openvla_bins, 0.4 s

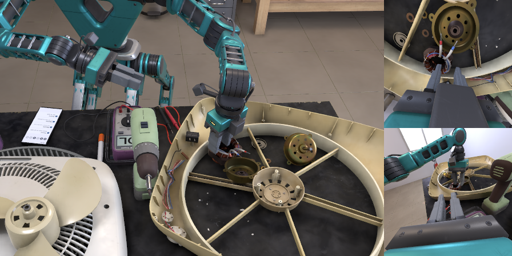R -141 -120 1142, 93 37 5, -23 66 -72, 16. L 70 39 1141, -12 67 73, -73 44 -52, 33. Camera 869, 4 -73 -68

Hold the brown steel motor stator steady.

128 128 128 128 128 128 44 128 146 144 128 129 129 90
